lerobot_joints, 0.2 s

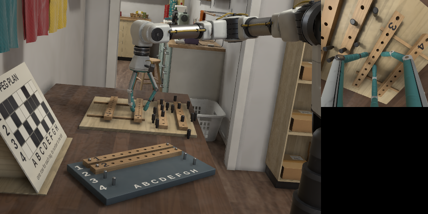R joints 73 64 -78 99 81 -86 30, 573 -423 35, 0 0 -100, 100 7 0, 45, tips 0 -29 200, 26 15 199, -25 14 200. Torso joints 332. Base. Camera 471 1026 453, 1 -96 -27, -100 -3 9
{"j1.pos": 73.2, "j2.pos": 64.2, "j3.pos": -77.8, "j4.pos": 98.8, "j5.pos": 80.6, "j6.pos": -85.8, "j7.pos": 30.3, "grip.pos": 26, "thumb_x.pos": 0.0, "thumb_y.pos": -28.9, "thumb_z.pos": 199.7, "index_x.pos": 25.9, "index_y.pos": 14.8, "index_z.pos": 199.4, "middle_x.pos": -24.6, "middle_y.pos": 14.3, "middle_z.pos": 199.6, "t1.pos": 332.3, "forward.pos": 0.0, "left.pos": 0.0, "turn_left.pos": 0.0}

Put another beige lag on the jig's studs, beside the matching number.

{"j1.pos": 73.1, "j2.pos": 64.3, "j3.pos": -77.8, "j4.pos": 98.8, "j5.pos": 80.5, "j6.pos": -85.7, "j7.pos": 30.2, "grip.pos": 21, "thumb_x.pos": 0.0, "thumb_y.pos": -23.9, "thumb_z.pos": 199.7, "index_x.pos": 21.9, "index_y.pos": 12.8, "index_z.pos": 199.4, "middle_x.pos": -19.6, "middle_y.pos": 11.3, "middle_z.pos": 199.6, "t1.pos": 332.3, "forward.pos": 0.0, "left.pos": 0.2, "turn_left.pos": 0.0}
